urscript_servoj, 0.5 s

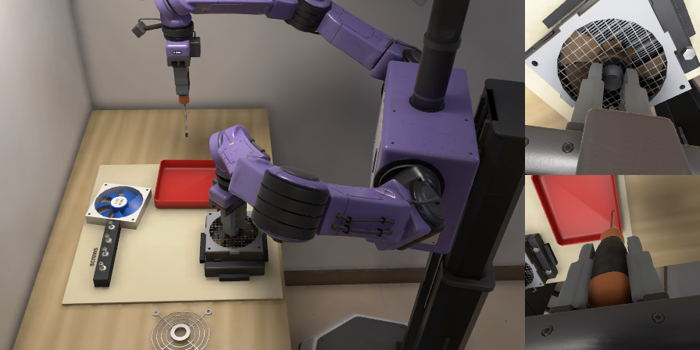R joints 115 16 82 59 -23 -128 -105, 586 -96 265, -1 1 -100, 24 -97 -1, 30. L joints 133 41 48 123 -46 -77 57, 406 147 82, 0 0 -100, -51 -86 0, 21. Torso joints 711. Camera 187 992 948, 14 -76 -64, -98 -20 2
servoj([2.0070, 0.2842, 1.4354, 1.0273, -0.4006, -2.2262, -1.8355]) # right
rq_move(174) # right
servoj([2.3126, 0.7129, 0.8412, 2.1549, -0.8105, -1.3441, 1.0008]) # left
rq_move(199) # left
set_torso([0.711])

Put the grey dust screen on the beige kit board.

servoj([2.0075, 0.2836, 1.4353, 1.0262, -0.3999, -2.2270, -1.8355]) # right
rq_move(200) # right
servoj([2.3477, 0.7177, 0.8490, 2.1507, -0.7614, -1.3736, 0.9942]) # left
rq_move(217) # left
